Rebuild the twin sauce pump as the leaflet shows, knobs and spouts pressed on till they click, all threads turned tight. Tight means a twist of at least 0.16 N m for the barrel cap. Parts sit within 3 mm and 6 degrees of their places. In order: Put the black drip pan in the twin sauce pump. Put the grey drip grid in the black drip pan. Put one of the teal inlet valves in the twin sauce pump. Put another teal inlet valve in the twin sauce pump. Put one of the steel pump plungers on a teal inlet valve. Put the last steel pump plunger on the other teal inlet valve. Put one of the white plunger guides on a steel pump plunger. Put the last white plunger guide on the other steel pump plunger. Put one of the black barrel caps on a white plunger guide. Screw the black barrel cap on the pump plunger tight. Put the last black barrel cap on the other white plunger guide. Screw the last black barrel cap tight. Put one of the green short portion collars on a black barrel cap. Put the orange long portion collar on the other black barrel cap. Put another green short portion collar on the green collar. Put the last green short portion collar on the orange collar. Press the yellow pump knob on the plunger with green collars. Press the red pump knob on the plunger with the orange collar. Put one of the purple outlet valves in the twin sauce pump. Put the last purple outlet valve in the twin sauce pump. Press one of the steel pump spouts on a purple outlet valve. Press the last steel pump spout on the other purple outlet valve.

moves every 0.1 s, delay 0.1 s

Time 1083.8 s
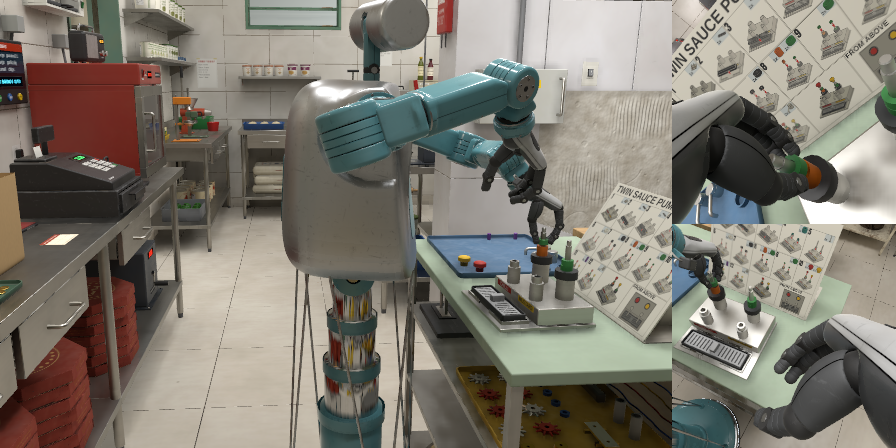C513 R576548529464583543593533514040t515519625i521574625m504574625e507519475 L625592610499600500401499486018t515470625i524438625m506437625e591547679

hold
hold
Lt500495499i500502499m500503499
Lt500499500i500501500m500501500
Lt500501500i500499500m500499500
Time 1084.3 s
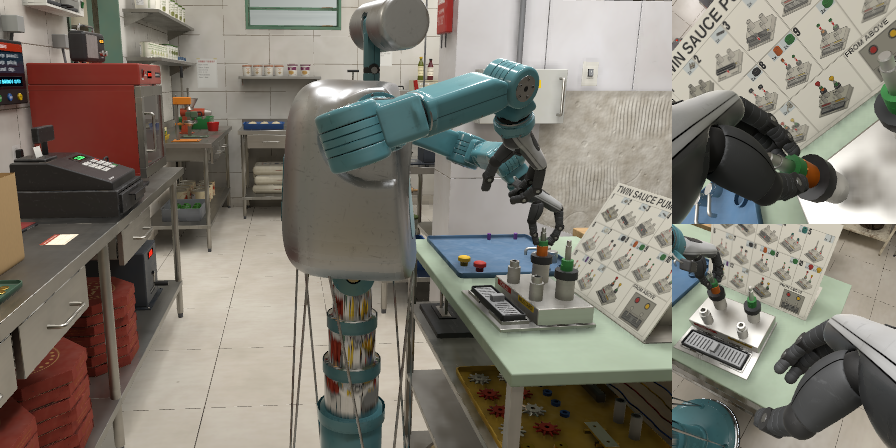C513 R576548529464583543593533514040t515519625i521574625m504574625e507519475 L625593610499600500401499486018t515471625i524438625m506436626e591547679

Lt500501500i500498500m500498500
Lt500502500i500497500m500497500
Lt500503500i500497500m500497500
Lt500507499i500493500m500493500
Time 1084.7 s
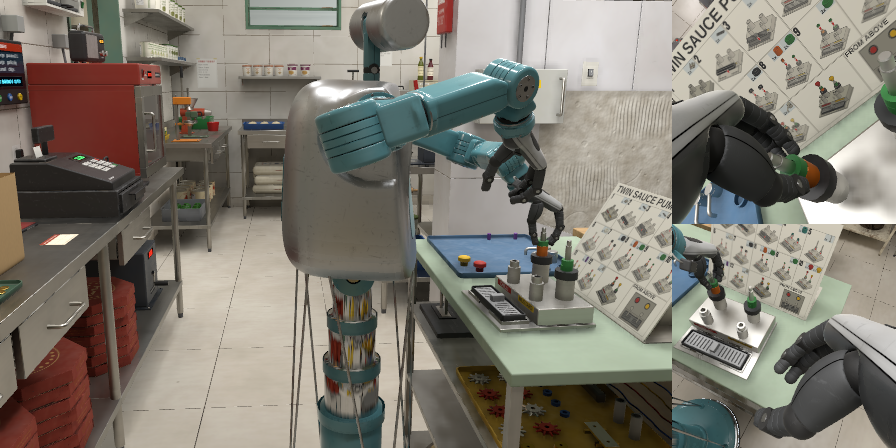C513 R576548529464583543593533514040t515519625i521574625m504574625e507519475 L625593610499600500401499486023t515473625i524435625m506434626e591547679

Lt500505499m500495500
hold
hold
hold
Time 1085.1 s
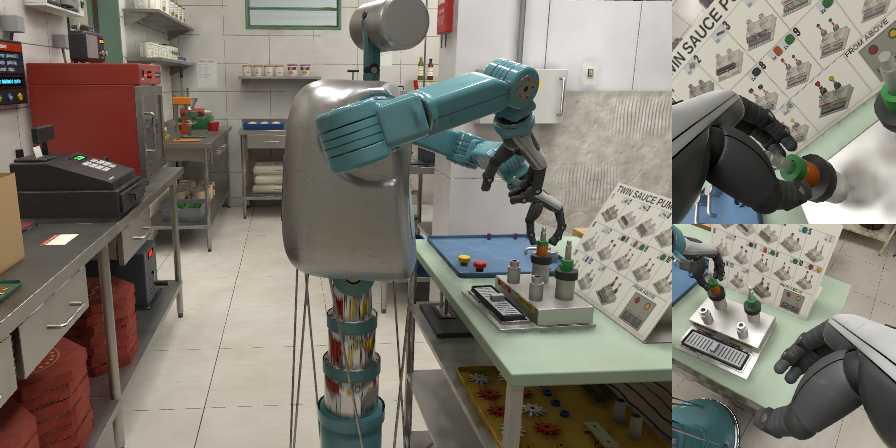C513 R576548529464583543593533514040t515519625i521574625m504574625e507519475 L625593610499600500401499486035t515478624i524429625m507428626e591547679

Lt501500500
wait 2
L500490500t500505500i500494500m500495499
L500478501t500507500i500493500m500493499
L498471504500501500500e505484506
L496471510500503500500t500503500e504483513
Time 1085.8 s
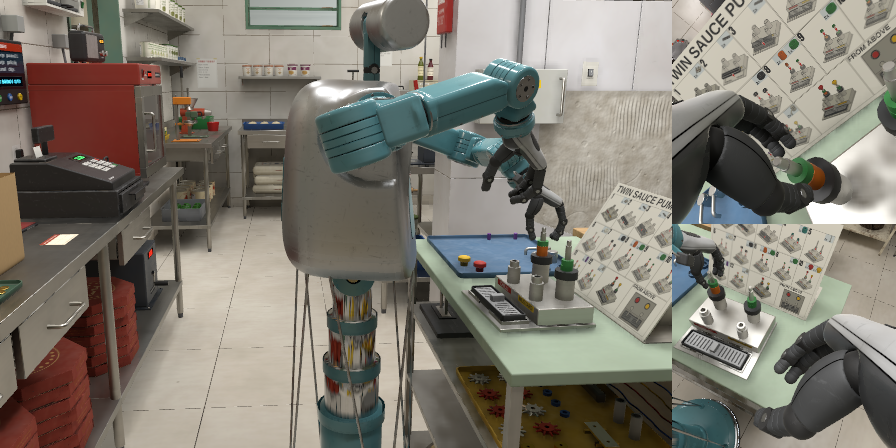C513 R576548529464583543593533514040t515519625i521574625m504574625e507519475 L625587610499600500401499486045t515483624i524423626m507423625e592543680

L489482524500506500500e497490529
L483495538500509500500e489497546
L479506546500511500500
L478514548500511501500
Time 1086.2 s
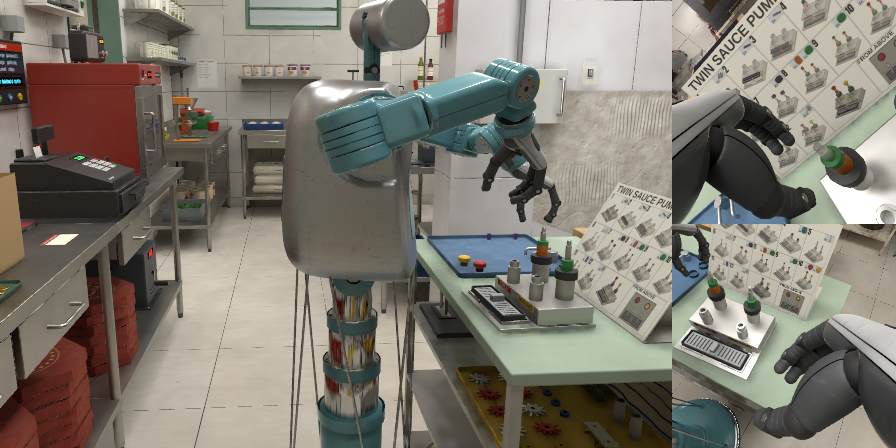C513 R576548529464583543593533514040t515519625i521574625m504574625e507519475 L619581625500600500400500498048t515485624i524422625m507421625e588541697

L478518547500511501500
L478521547500511500500
L478522546500511500500
L479523546501511501500e452492549
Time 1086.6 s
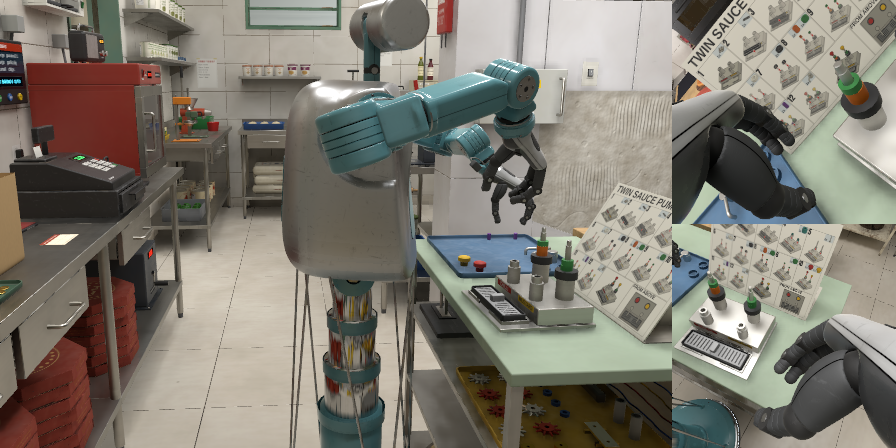C513 R576548529464583543593533514040t515519625i521574625m504574625e507519475 L610589642500600500401500513048t515485624i524422625m507421625e571543721

L479524546501511501500e449487544
L479526545500511500500
L479527545500511500500
L480527543500511500500
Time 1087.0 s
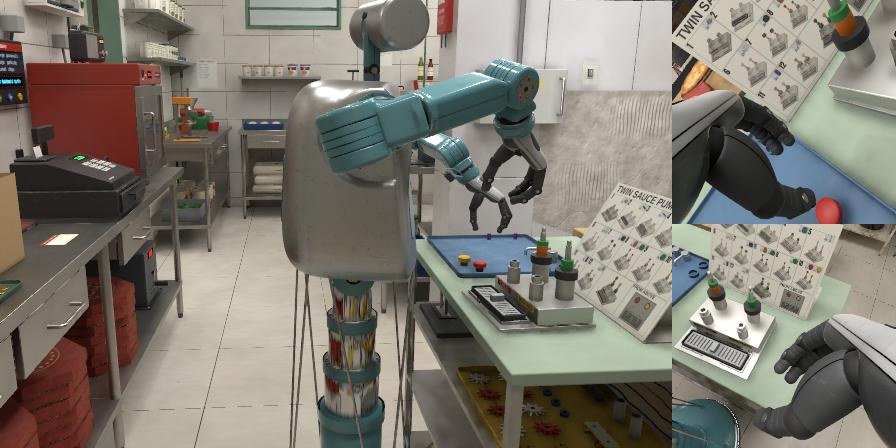C513 R576548529464583543593533514040t515519625i521574625m504574625e507519475 L601599662500600500404500529048t515485624i524422625m507421625e548537738

L483527539500509500500
L486526533500507501500
L490521521500505501500
L495515511500503500500
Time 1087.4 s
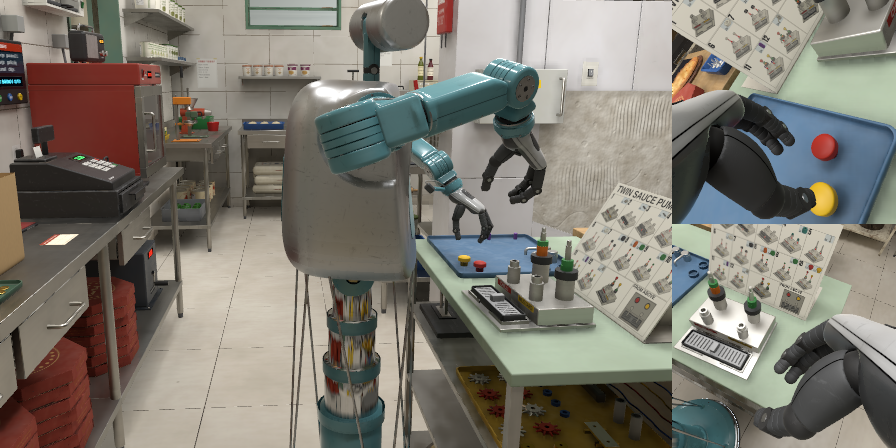C513 R576548529464583543593533514040t515519625i521574625m504574625e507519475 L594610677499600501409499541048t515485624i524422625m507421625e535532743

L498508504
hold
hold
hold
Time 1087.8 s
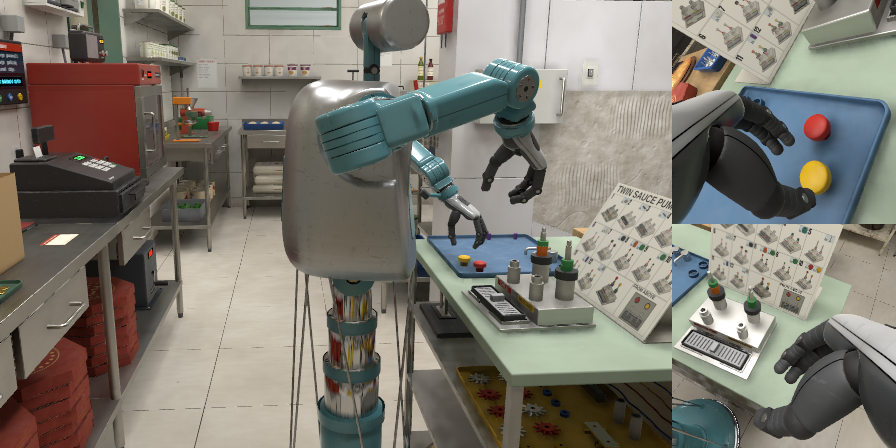C513 R576548529464583543593533514040t515519625i521574625m504574625e507519475 L593613679500600501410500543048t515485624i524422625m507421625e534532743

L500508499
L500517499
L500521500499500500500
L500520500
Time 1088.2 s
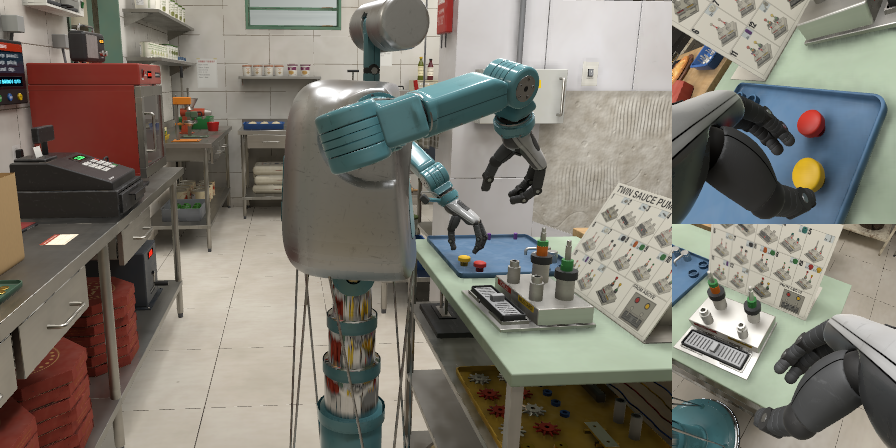C513 R576548529464583543593533514040t515519625i521574625m504574625e507519475 L593619679500600500410500543048t515485624i524422625m507421625e536535742

L500516500
L500510500
hold
L500501500
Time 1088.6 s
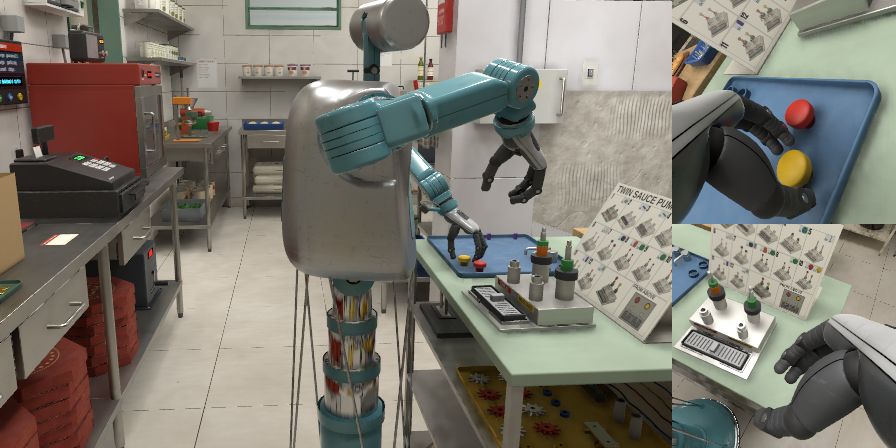C513 R576548529464583543593533514040t515519625i521574625m504574625e507519475 L593624679500600500410500543048t515485624i524422625m507421625e537538741

hold
Lt500494500i500505500m500504500
hold
Li500505500m500504500
Lt500496500i500505500m500504500
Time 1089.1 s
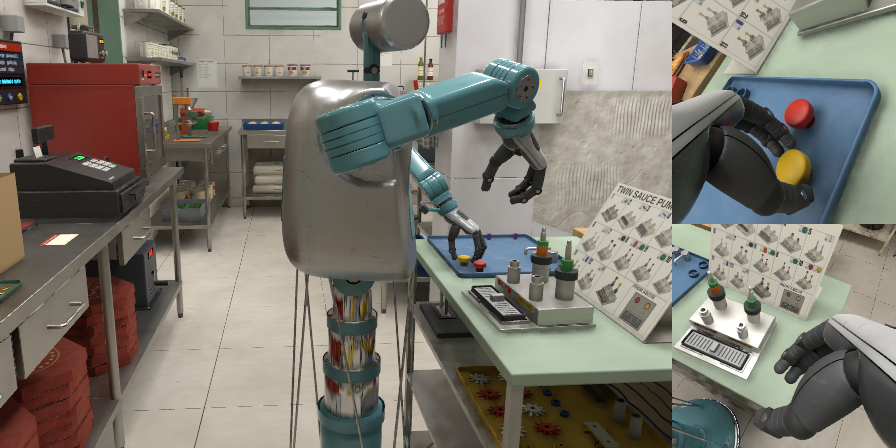C513 R576548529464583543593533514040t515519625i521574625m504574625e507519475 L593624679500600500410500543039t515480624i524427625m507425625e537538741

Lt500496500i500505500m500504500
Lt500496500i500505500m500504501
Lt500496500i500505500m500504501
Lt500501500i500501500m500505500
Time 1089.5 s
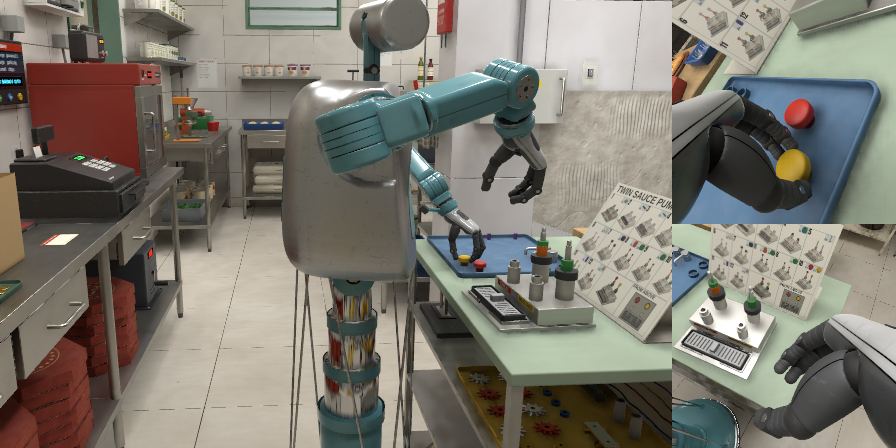C513 R576548529464583543593533514040t515519625i521574625m504574625e507519475 L593624679500600500410500543031t515477625i524432626m506430626e537538741

Lm500506500
Lt501490498i499506499m500504499
Lt502478495i499510497m500506497
Lt501481496i499508498m500505497
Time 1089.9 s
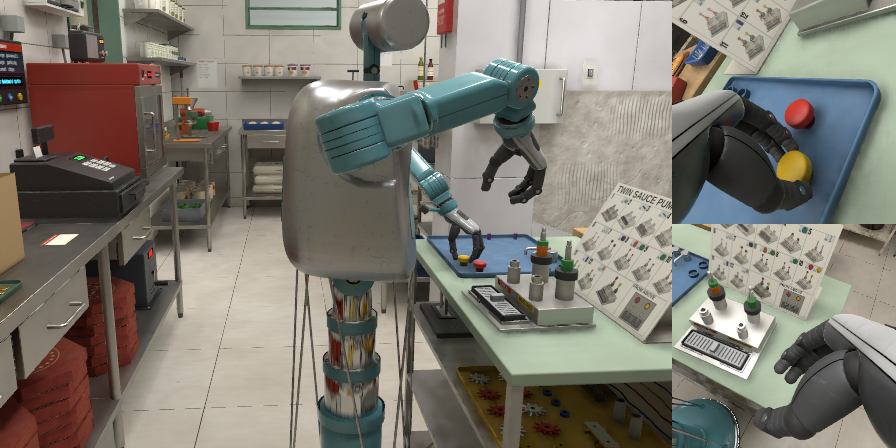C513 R576548529464583543593533514040t515519625i521574625m504574625e507519475 L593624679500600500410500543028t515476624i524433626m507432626e537538741

Lt501482495i499509497m499507497
Lt501481495
hold
Lm500508497
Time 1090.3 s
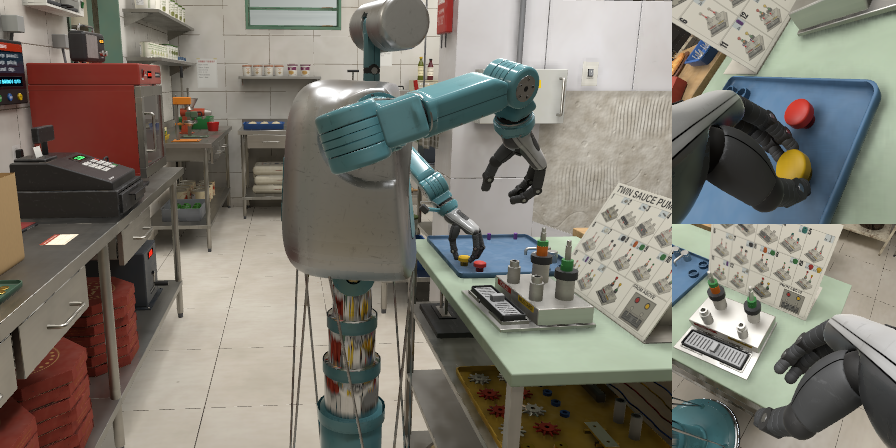C513 R576548529464583543593533514040t515519625i521574625m504574625e507519475 L593624679500600500410500543027t515475624i524433625m506432625e537538741

Lt502482495
L500495499
L501485499
L503473492
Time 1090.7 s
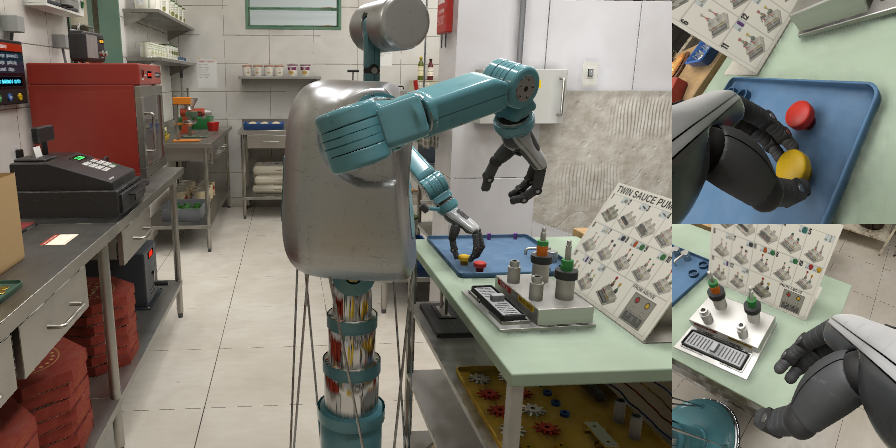C513 R576548529464583543593533514040t515519625i521574625m504574625e507519475 L593621679500600500410500543027t515475624i524433625m506432625e536536742

L507464480
L511461470500501500500e520497495
L514463463
L516466459500502500500
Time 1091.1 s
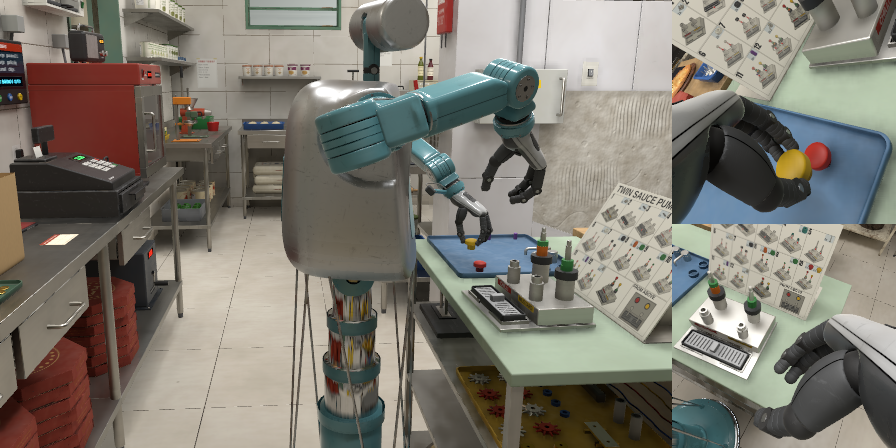C513 R576548529464583543593533514040t515519625i521574625m504574625e507519475 L598605667500600500410500543027t515475624i524433625m506432625e544535740

L516469457i498510497
L516470456500502500500
L516471456
L517472455500501500500
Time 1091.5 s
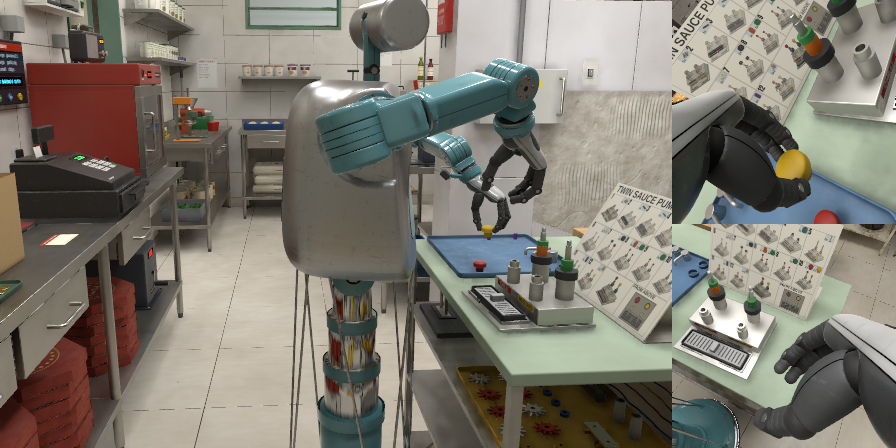C513 R576548529464583543593533514040t515519625i521574625m504574625e507519475 L604592648500600500411500546027t515475624i524433625m506432625e562538730

L517473454500502500500e545496464
L517474454500502500500
L517474454
L517475454500502499500
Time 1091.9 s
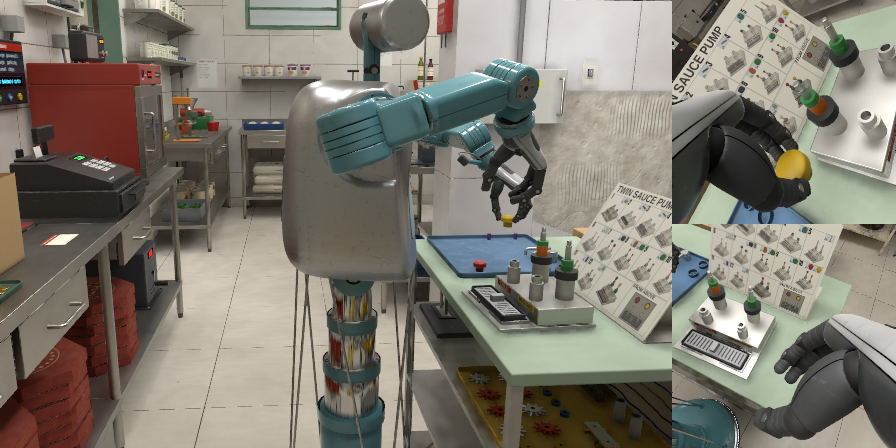C513 R576548529464583543593533514040t515519625i521574625m504574625e507519475 L612581629499600500412499548027t515475624i524433625m506432625e580536713

L517476454
L517478453500502500500e525488456
L517478452e522485454
L518480452499502499500t502480494i499511497e517487454
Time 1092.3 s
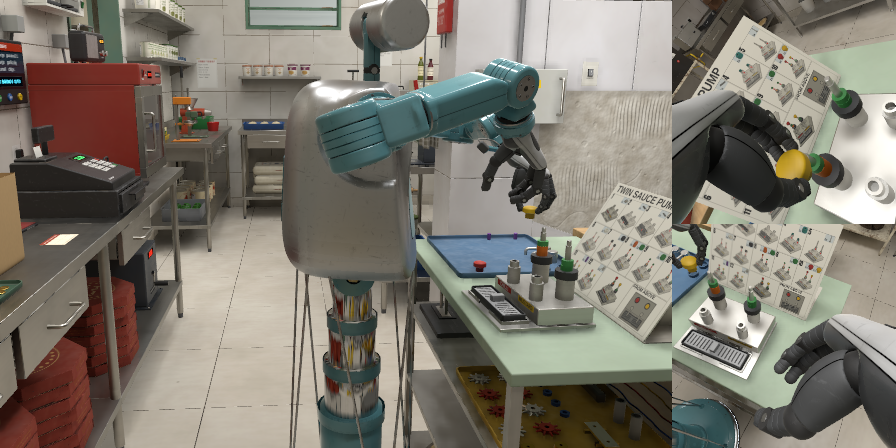C513 R576548529464583543593533514040t515519625i521574625m504574625e507519475 L619571609499600501413499550027t515475624i524433625m506432625e592531694

L518484451499502499500t502478494i499512497m500509497e513490452
L518490451t502475492i498513496m500511496e510491450
L517498452500502500500t503474492i498514496
L515509461
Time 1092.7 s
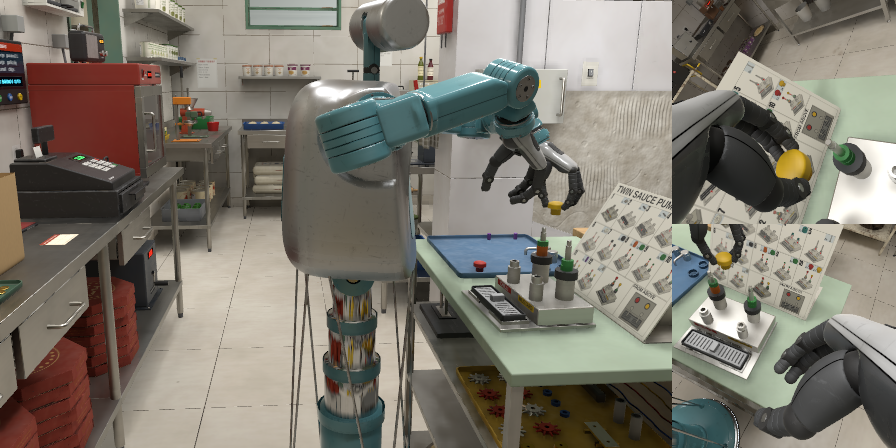C513 R576548529464583543593533514040t515519625i521574625m504574625e507520475 L627567588499600501415499552027t515475624i524433625m507432625e596527673

L511520474499501499500
L506524487
L502520496
L500513500t502477493i497512497m499510497
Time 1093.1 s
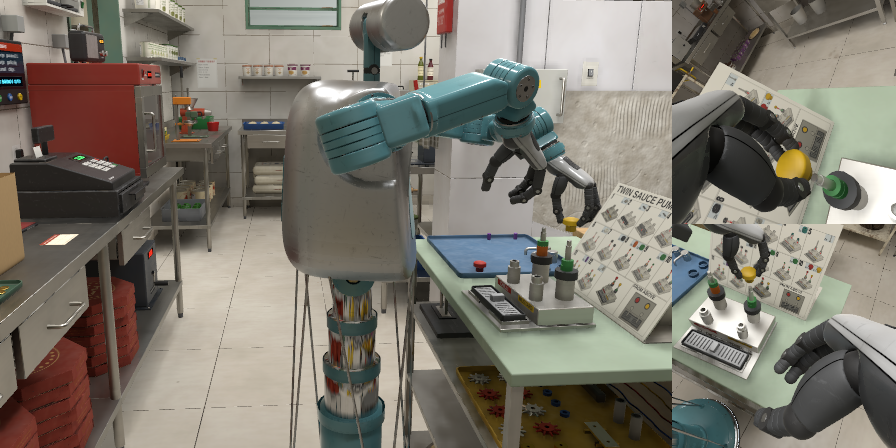C513 R576548529464583543593533514040t515519625i521574625m504574625e507519475 L630575580499600500415499553027t515475624i525433625m507432625e595532665

Lt502482495i498510498m499508498
Li498510497
L500500500m500508497
hold
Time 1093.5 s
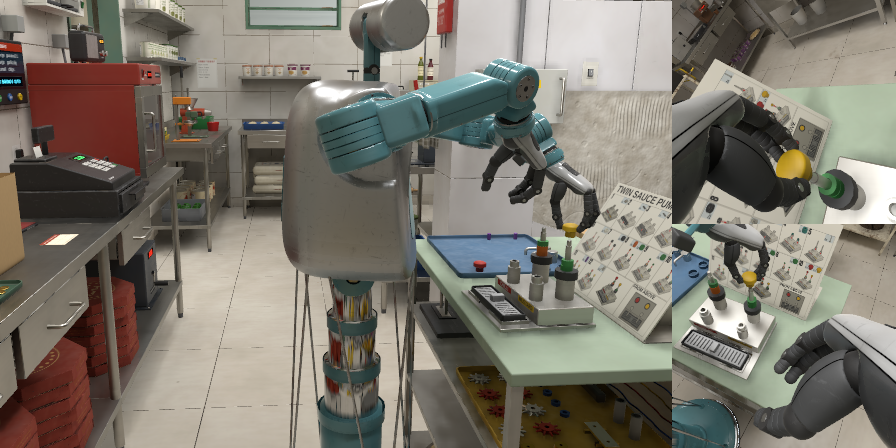C513 R576548529464583543593533514040t515519625i521574625m504574625e507519475 L629577580500600500415500553027t515475624i524433625m506432626e595533666

L500501500
L500502500498500500500
L500504501
L500505501
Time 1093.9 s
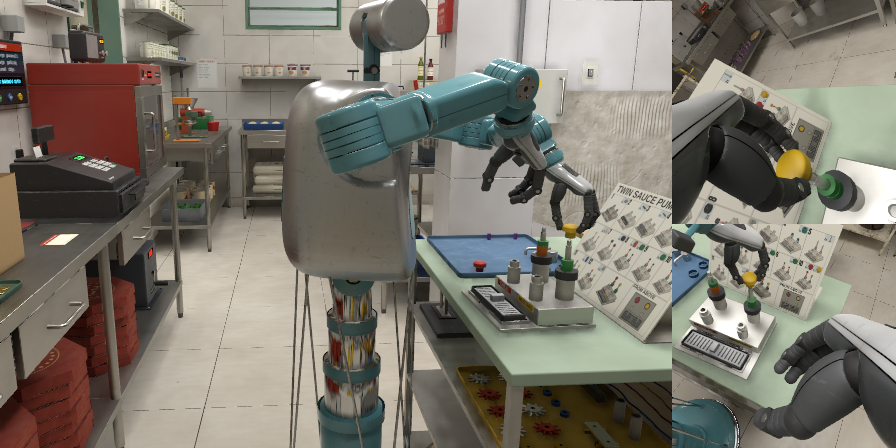C513 R576548529464583543593533514040t515519625i521574625m504574625e507519475 L629577580500600498415501553027t515475624i524433625m506432625e595534666

L500505500
L500504500
L500504500
L500505500
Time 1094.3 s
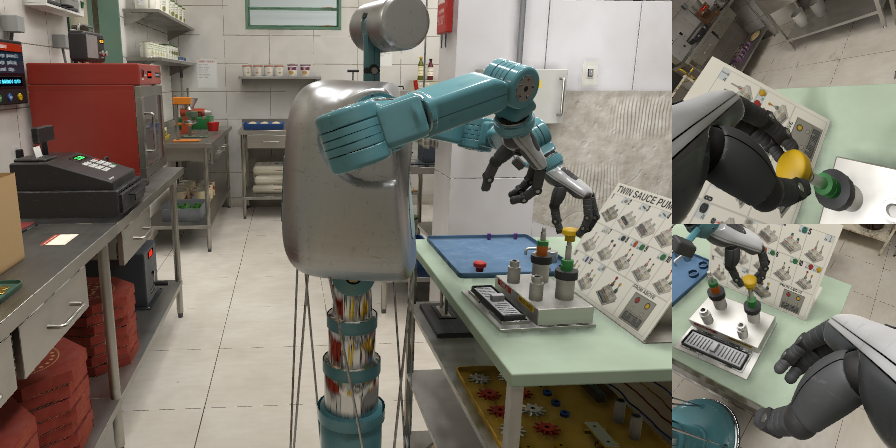C513 R576548529464583543593533514040t515519625i521574625m504574625e507519475 L629579580500600498415501553027t515475624i524433625m506432625e595535667

L500504500
hold
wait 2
L500501500
L500503500
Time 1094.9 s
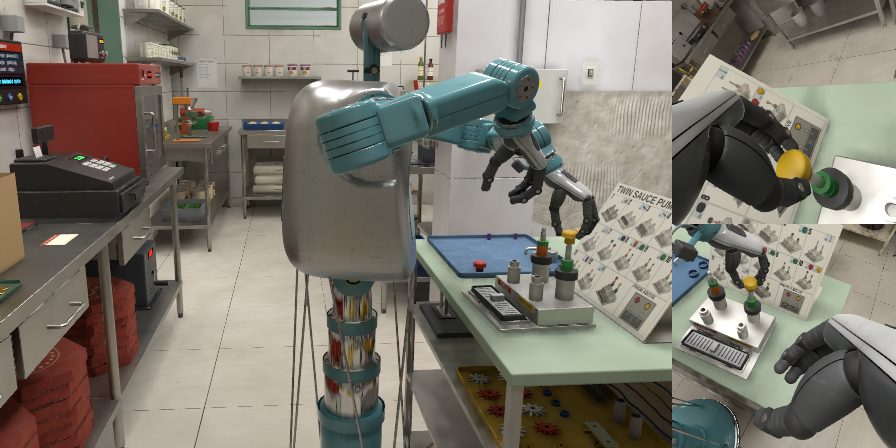C513 R576548529464583543593533514040t515519625i521574625m504574625e507519475 L629580580500600498415501553027t515475624i524433625m506432625e595535666

L500505500
L500505500
L500505500
L500507500t502479494i498512497m500508497
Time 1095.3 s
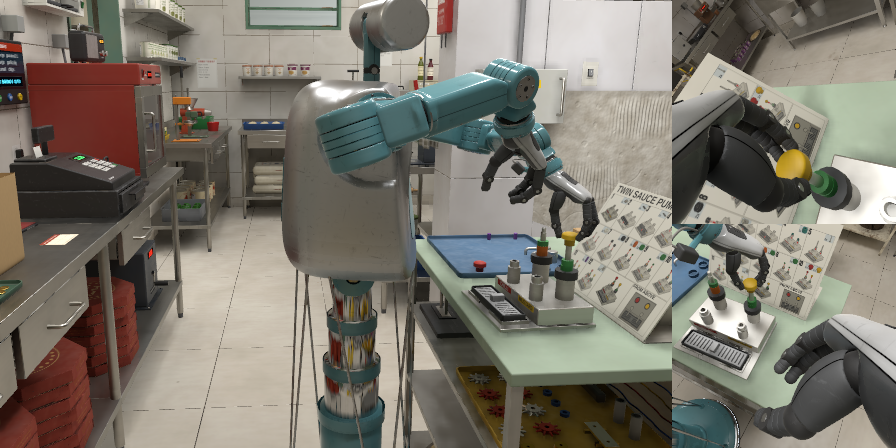C513 R576548529464583543593533514040t515519625i521574625m504574625e507519475 L629582580500600498415501553027t515475624i524433625m506432625e595536666

L500509501t502477493i498513497m500510497
L500510501t502474491i498514496m500511496
L500512501
L500514501
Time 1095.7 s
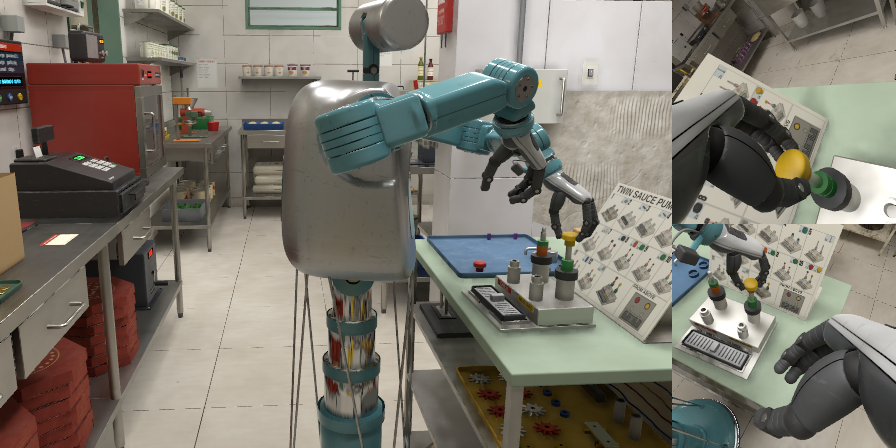C513 R576548529464583543593533514040t515519625i521574625m504574625e507519475 L629582580501600497415502553027t515475624i524433625m507432625e594537666

L501500500500500500500
hold
L501501500
hold
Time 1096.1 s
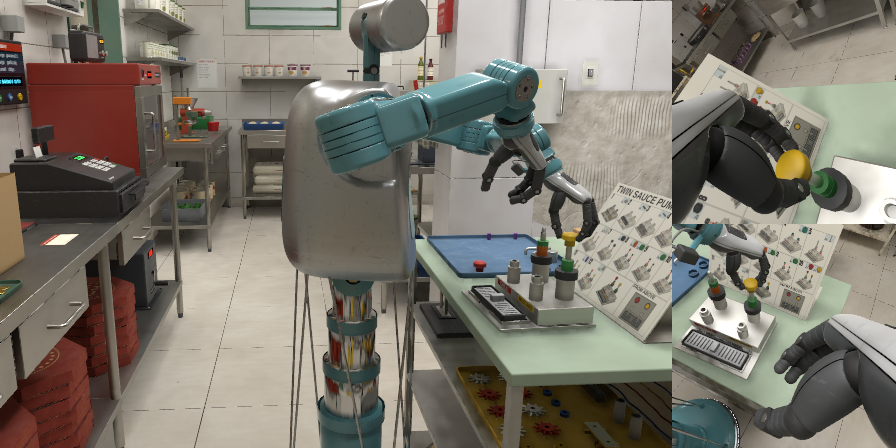C513 R576548529464583543593533514040t515519625i521574625m504574625e507520475 L630582580500600497415502553027t515475624i524434625m507432625e595537667

hold
hold
L500501501501500501500t502482495i499509497m499508497
Lt501495499i500503499m500502499
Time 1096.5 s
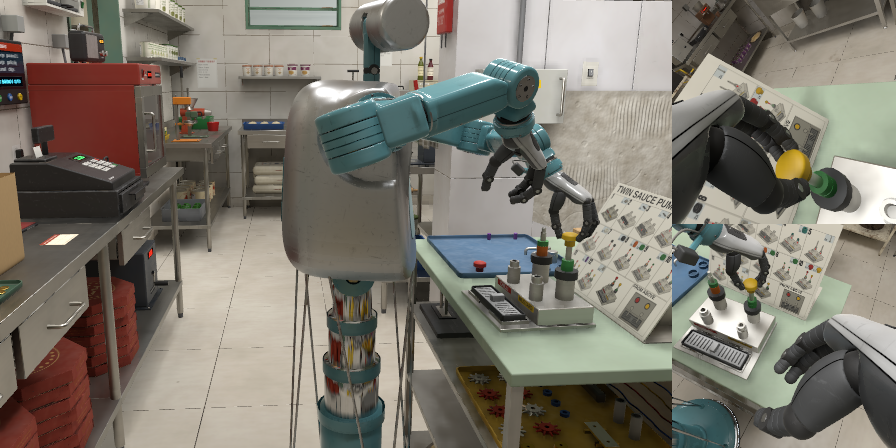C513 R576548529464583543593533514040t515519625i521574625m504574625e507520475 L629582580500600498415501553027t515475624i524433625m506432625e595537667

Lt500501500i500499500m500499500
Lt500501500i500499500m500499500
Lt500501500i499498500m500498500
Lt500502500i500498500m500498500
Lt500506500i500493500m500494500
Lt500507500i500492500m500494500
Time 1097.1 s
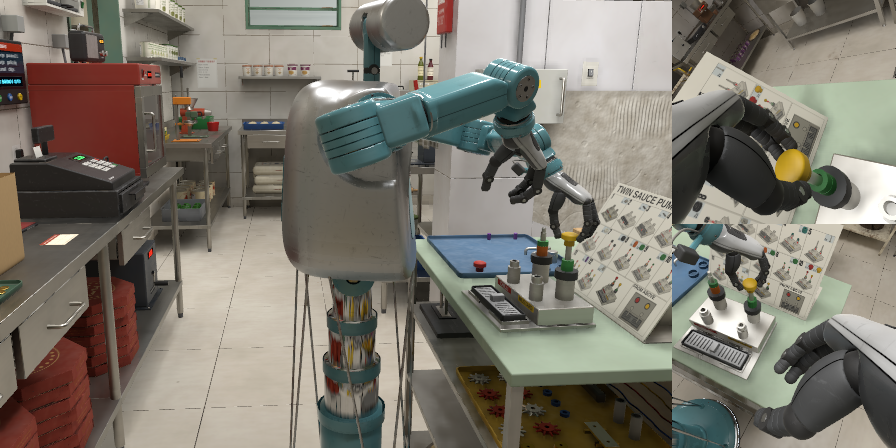C513 R576548529464583543593533514040t515519625i521574625m504574625e507520475 L629582580500600498415501553034t515478624i524430625m506429625e595537667

Lt500504500i500494500
Li500498500
hold
hold
L500490501t500501500i500499500m500498500
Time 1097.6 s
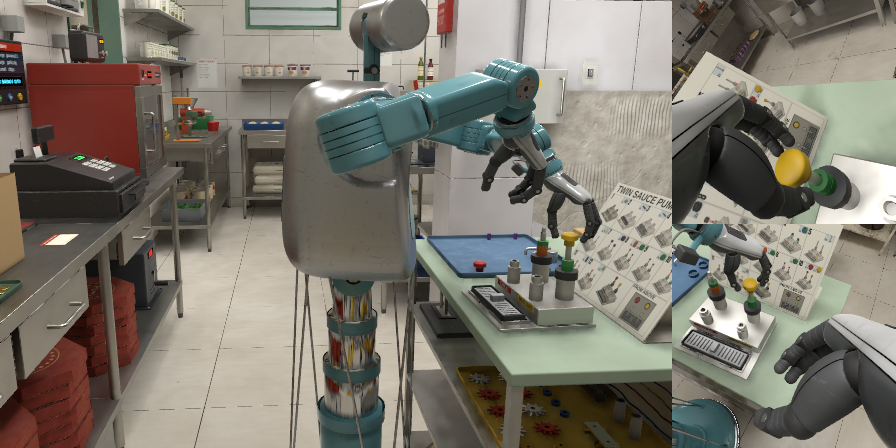C513 R576548529464583543593533514040t515519625i521574625m504574625e507519475 L629582580500600498415501553045t515483624i524423625m506423625e595537667

L498480505
L494477519
L489480533i500499500
L486488546e497494546
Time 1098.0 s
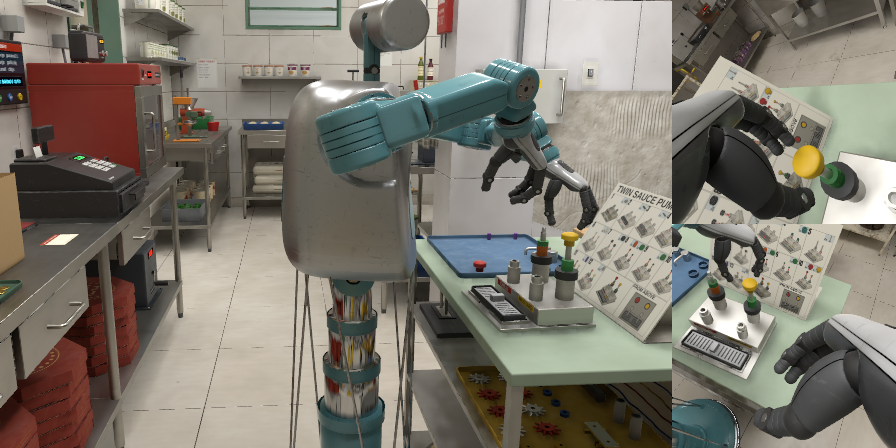C513 R576548529464583543593533514040t515519625i521574625m504574625e507519475 L627574588500600498415501553047t515484624i524422625m506422625e595533674

L483497552e492498552
L482503554e487502553
L482506554e482504553
L482509554501500501500e478504552
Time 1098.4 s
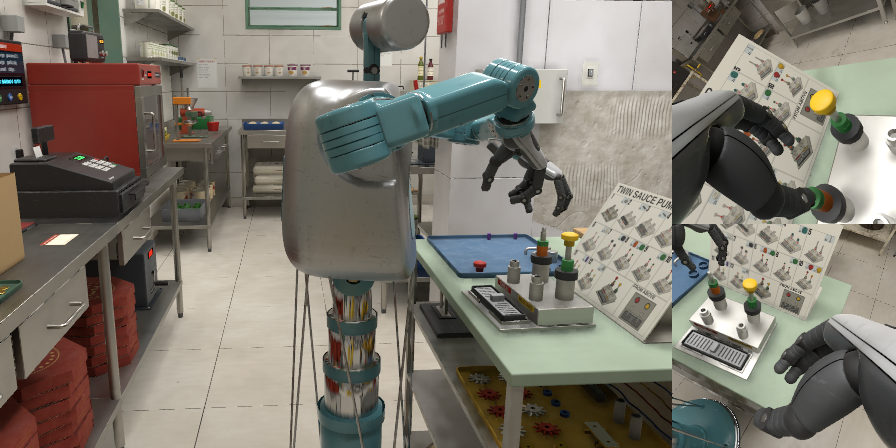C513 R576548529464583543593533514040t515519625i521574625m504574625e507519475 L620574610500600498415501553047t515484624i524422625m506422625e590534697

L482511554e473503551
L482513553501501501500
L482515553
L483518552
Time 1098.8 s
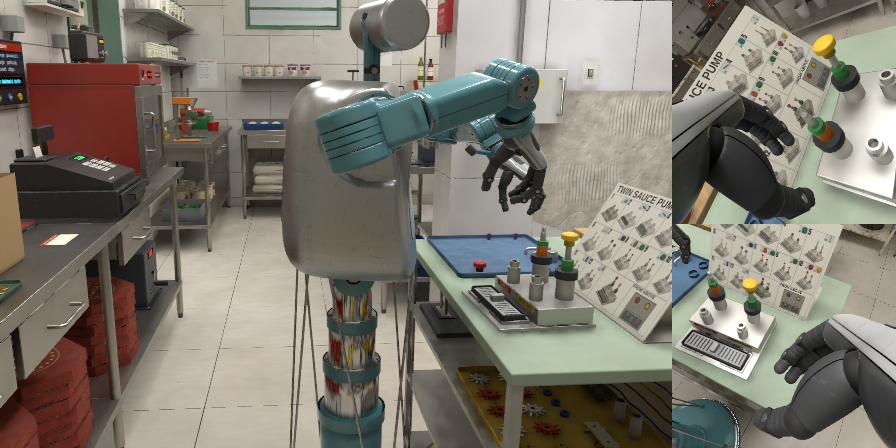C513 R576548529464583543593533514040t515519625i521574625m504574625e507520475 L612579633500600498416501554047t515484624i524422625m506422625e576535719

L484521550501500500500
L484526548
L485531545
L487538539501500501500
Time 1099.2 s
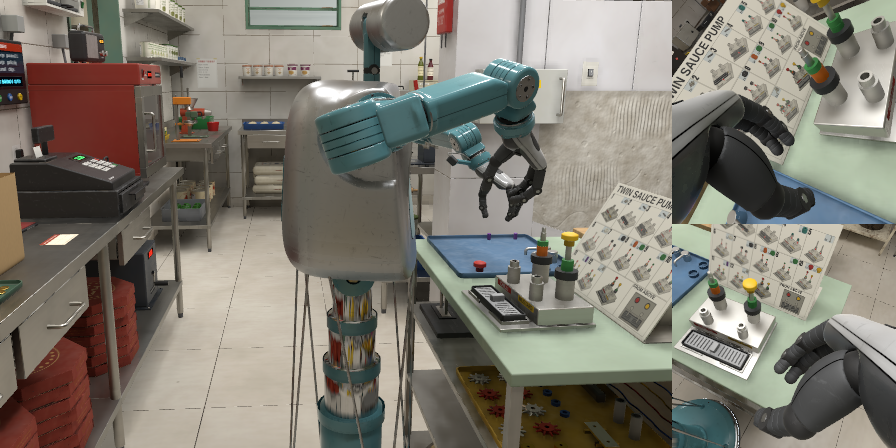C513 R576548529464583543593533514040t515519625i521574625m504574625e507520475 L605590654500600499416501554047t515484624i524422625m506422625e556536735

L489543533
L493545524e481504507
L495543515
L497533507
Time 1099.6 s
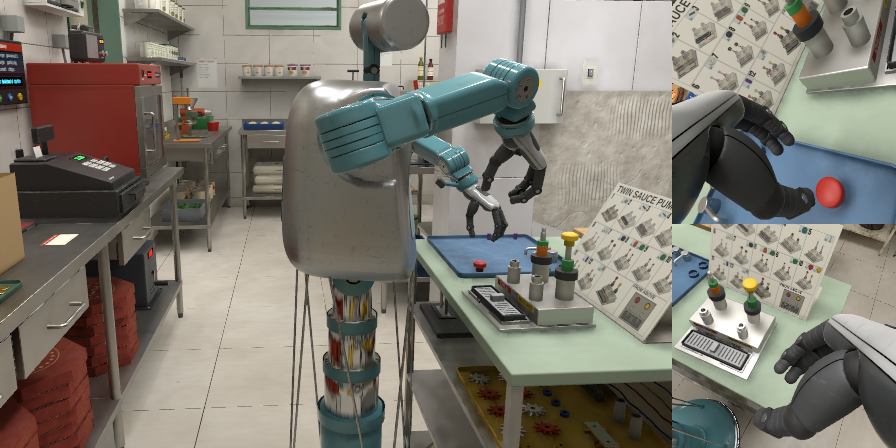C513 R576548529464583543593533514040t515519625i521574625m504574625e507519475 L602610665499600500416500554047t515484624i524422625m506422625e547538738

L499521502
L500510500
hold
hold
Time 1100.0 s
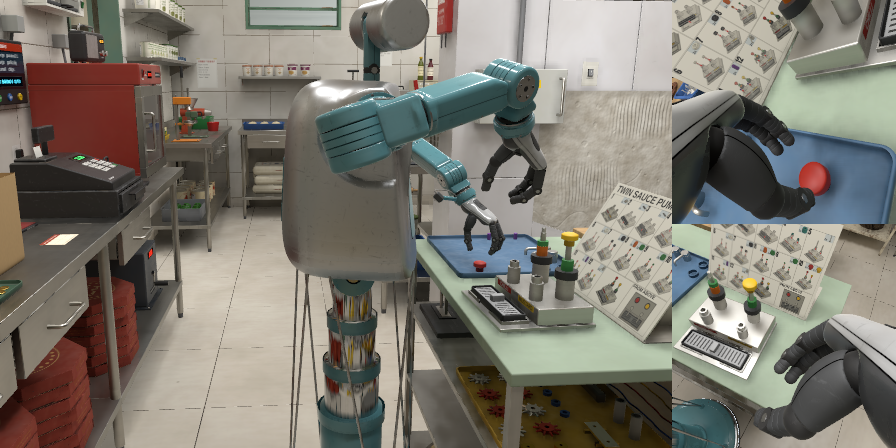C513 R576548529464583543593533514040t515519625i521574625m504574625e507519475 L602614665499600500416500554047t515484624i524422625m506422625e547540738

hold
L500507500
L500515501
L500520501
L500520500500500499500
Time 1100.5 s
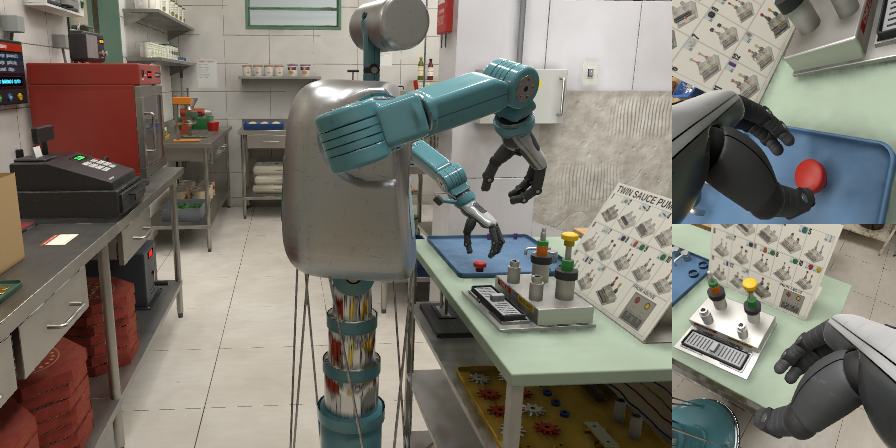C513 R576548529464583543593533514040t515519625i521574625m504574625e507519475 L602618665499600500416500554047t515484624i524422625m506422625e547543737

L500516500
L500510500
hold
L500501500
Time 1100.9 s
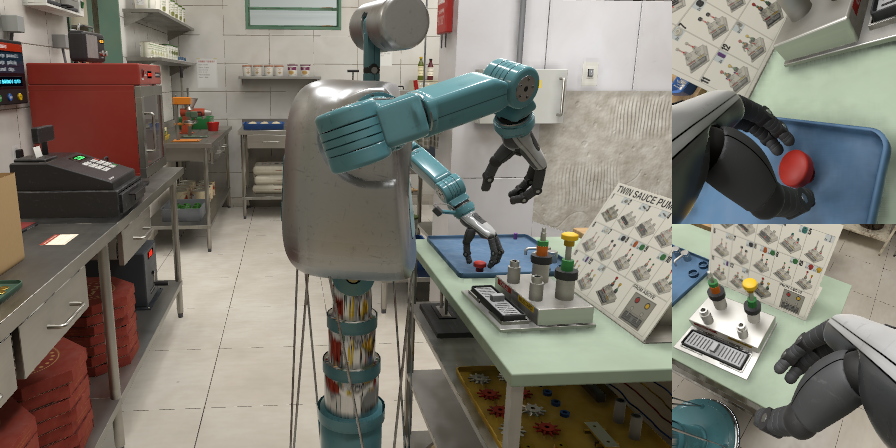C513 R576548529464583543593533514040t515519625i521574625m504574625e507519475 L602624665500600500416500554047t515484624i524422625m506422625e547545736

hold
Lt501495500i500505500m500505500
hold
Li500505500m500505500
Lt500497500i500505500m500505500
